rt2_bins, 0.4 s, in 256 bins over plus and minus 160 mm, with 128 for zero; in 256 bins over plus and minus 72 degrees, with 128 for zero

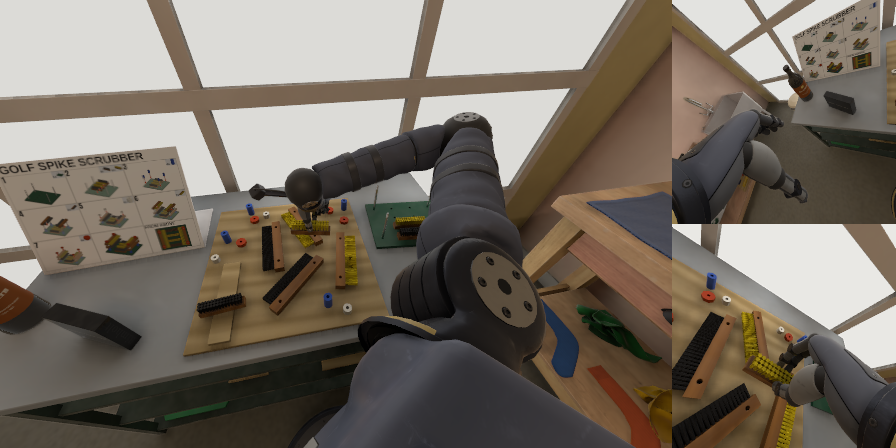R 437 -383 154, 0 1 -100, 58 -81 0, 17, tips 15 31 124, 24 63 125, 6 63 126, -10 43 56, -22 42 51. L 401 303 462, 0 0 -100, -100 0 0, 96, tips 15 12 123, 21 -106 124, 4 -106 125, -13 -107 122, -28 -104 102. Base. Head -52 44. Camera 100 -65 601, 44 -57 -70, -79 -61 0

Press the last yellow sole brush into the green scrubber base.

0 97 59 146 128 128 131 248 128 128 128 128 128 128 128 128 128 128 128 128 128 128 128 128 128 128 128 128 128 0 128 128 128 128 128 128 128 128 128 128 128 128 128 128 128 128 128 128 128 128
